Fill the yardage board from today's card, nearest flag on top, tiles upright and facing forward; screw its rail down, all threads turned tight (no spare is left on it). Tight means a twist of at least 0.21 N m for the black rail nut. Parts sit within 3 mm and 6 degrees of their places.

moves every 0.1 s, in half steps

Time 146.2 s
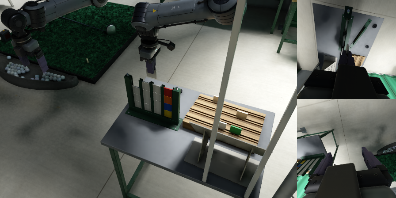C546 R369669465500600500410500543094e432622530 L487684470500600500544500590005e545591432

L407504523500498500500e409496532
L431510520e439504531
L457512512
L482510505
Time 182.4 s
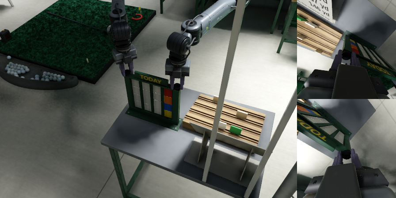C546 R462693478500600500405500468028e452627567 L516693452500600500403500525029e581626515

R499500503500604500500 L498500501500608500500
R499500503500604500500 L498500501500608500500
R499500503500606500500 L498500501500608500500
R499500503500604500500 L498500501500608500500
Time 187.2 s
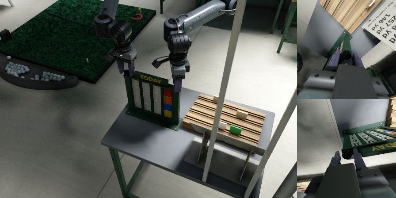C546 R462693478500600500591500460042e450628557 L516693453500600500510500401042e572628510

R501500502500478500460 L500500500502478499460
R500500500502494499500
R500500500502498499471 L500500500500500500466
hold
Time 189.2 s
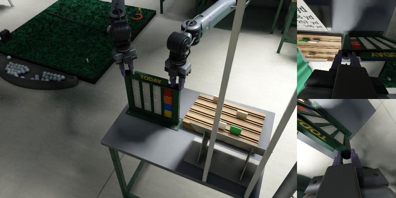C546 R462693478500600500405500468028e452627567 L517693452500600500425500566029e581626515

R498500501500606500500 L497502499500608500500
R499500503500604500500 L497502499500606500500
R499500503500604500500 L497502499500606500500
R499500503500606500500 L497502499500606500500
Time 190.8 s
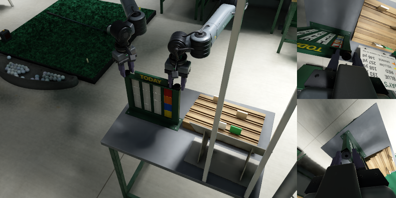C546 R462694478500600500578500562042e457628557 L517693453500600500593500463042e575628506

hold
hold
R500500500500492500500 L500500500500492500500
R500500500500456500500 L500500500500456500500
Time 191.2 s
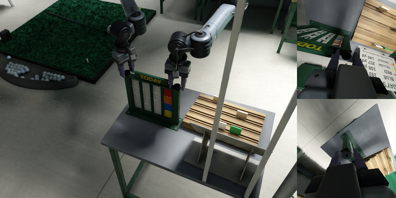C546 R462694478500600500573500568042e457629557 L516693452500600500595500470042e576628506

R500500500500416500500 L498500501500416500500
R501500502500398500500 L498500501500398500500
R500500500500394500500 L500498500500394500500
R500500500500394500500 L502500499500394500500
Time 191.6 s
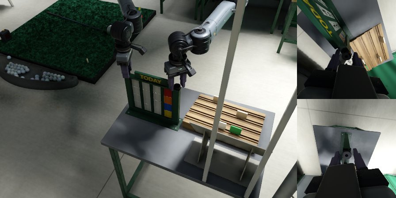C546 R462694478500600500505500600042e454628562 L516693453500600500590500545042e577627511

R498500501500396500500 L502500499500394500500
R500500500499396498500 L500500500500396500500
R502500499499396498500 L500500500500396500500
R500500500500394500500 L500500500499394498500
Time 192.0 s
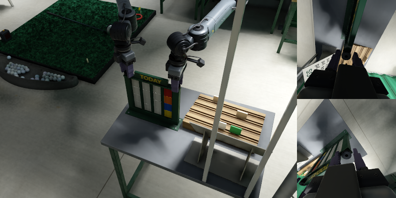C546 R462694478500600500432500573042e453628566 L516693452500600501530499596042e579626514

R500500500500394500500 L500500500499396498500
R500500500500396500500 L500500500498396501500
R500500500500396500500 L500500500498394501500
R500500500500396500500 L500500500500396500500
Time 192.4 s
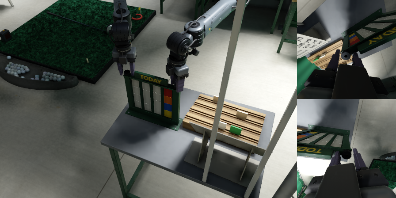C546 R462694478499600500400499501042e452627567 L516693453500600500452500588042e581626515

R500498500502394499500 L500500500500396500500
R500500500502394499500 L500500500500394500500
R500500500499396498500 L500500500500394500500
R500500500499396498500 L500500500500396500500
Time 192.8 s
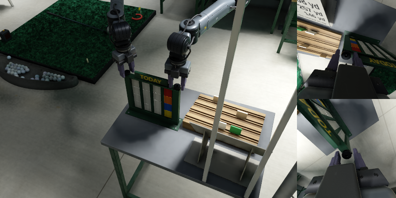C546 R462694478500600500430500429042e452627567 L516693453500600500403500526042e580626515

R500500500500396500500 L500500500500396500500
R499500498500396500500 L499500498500396500500
R499500498500394500500 L499500498500396500500
R500500500500394500500 L500500500500394500500
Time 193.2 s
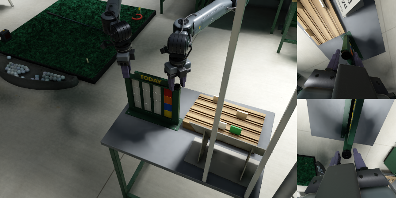C546 R461694478500600500503500400042e452628565 L516693452500600500414500449042e578627513

R501500502500396500500 L500500500500394500500
R500500500500396500500 L500500500500396500500
R500500500502396499500 L500500500502396499500
R500500500502398499500 L500500500502398499500
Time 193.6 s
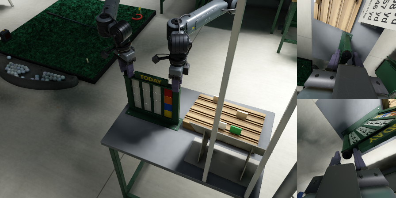C546 R461694478500600500574500432042e451628560 L516693452500600500478500403042e574627511

R502500499500406500460 L499500498500406500460
R500500500500440500460e493498490 L498500501500440500460
R500500500500476500460 L500500500499476498460
hold
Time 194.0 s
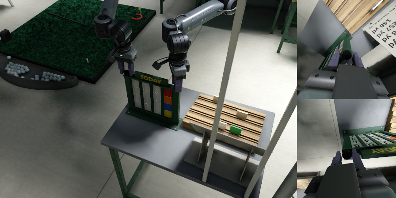C546 R462694478500600500593500464029e450628557 L516693453500600499515499401037e570628510

R500500500500500500465
L498500501503502501470
hold
L498500501500500500500
hold
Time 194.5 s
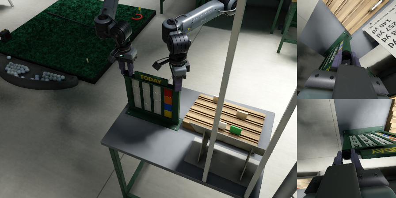C546 R462694478500600500593500464028e450628557 L516693452500600500515500401029e571628509

hold
R500500500500544500500 L498500501500544500500
R499500498500588500500 L498500501500586500500
R499500498500602500500 L498500501500600500500
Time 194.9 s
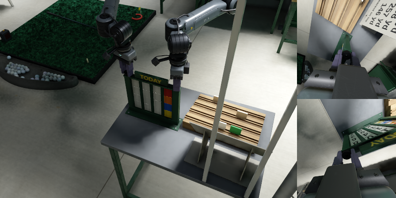C546 R462694478500600500571500429028e450628559 L516693452500600500474500403029e573627510

R498500501500602500500 L498500501500602500500
R498500501500602500500 L498500501500602500500
R498500501500602500500 L498500501500602500500
R498500501500602500500 L500500500500602500500
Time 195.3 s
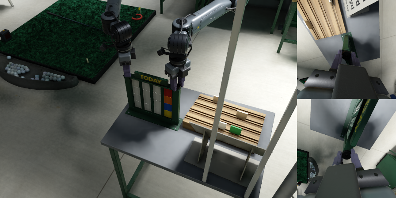C546 R462694478500600500500500400028e452628564 L516693452500600500414500449029e578627513

R498500501500602500500 L500500500500602500500
R498500501500602500500 L500500500500602500500
R498500501500602500500 L498500501500600500500
R498500501500602500500 L498500501500600500500
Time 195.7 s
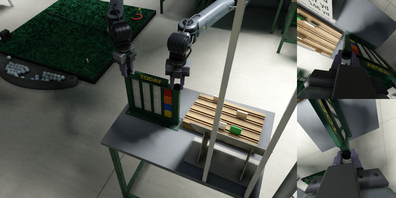C546 R462694478500600500430500429028e452627567 L517693452500600500403500524029e580626515

R498500501500602500500 L498500501500600500500
R498500501500602500500 L498500501500600500500
R499500503500602500500 L498500501500600500500
R499500503500602500500 L498500501500600500500
